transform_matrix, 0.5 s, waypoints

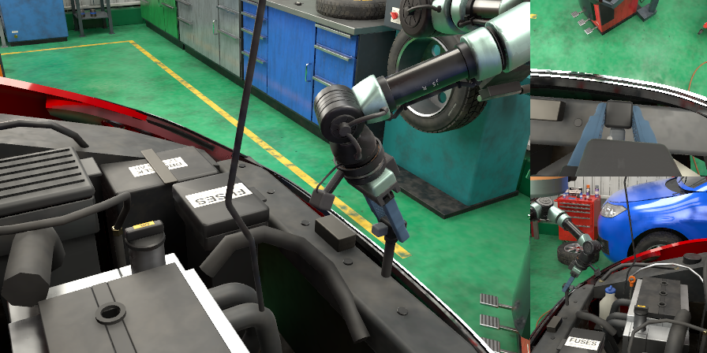R 340 -15 114, -35 36 -87, 71 70 0, 32. Camera 1077 -3 570, -85 -26 -46, -29 96 1
matrix: -0.609 0.711 -0.352 0.340 0.615 0.704 0.356 -0.015 0.501 0.000 -0.866 0.114; gripper: 0.032

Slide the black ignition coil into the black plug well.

matrix: -0.570 0.752 -0.332 0.361 0.650 0.659 0.378 -0.041 0.503 0.000 -0.864 0.224; gripper: 0.000
